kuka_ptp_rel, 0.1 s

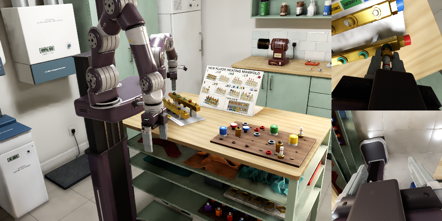R joints 13 15 18 128 0 18 -13, 328 -247 269, 0 0 -100, 0 -100 0, 94. L joints 108 72 11 46 0 52 102, -114 709 142, 0 0 -100, -51 86 0, 26. Torso joints 908. Base. Camera 842 -1028 759, -48 80 -37, 87 49 -6

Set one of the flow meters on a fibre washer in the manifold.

R: PTP_REL {A1 0.02, A2 -0.05, A3 0.00, A4 0.05, A5 0.01, A6 -0.01, A7 -0.02}
L: PTP_REL {A1 0.06, A2 0.20, A3 -0.06, A4 -0.18, A5 0.01, A6 0.03, A7 -0.07}
L: GRIP(1.2)
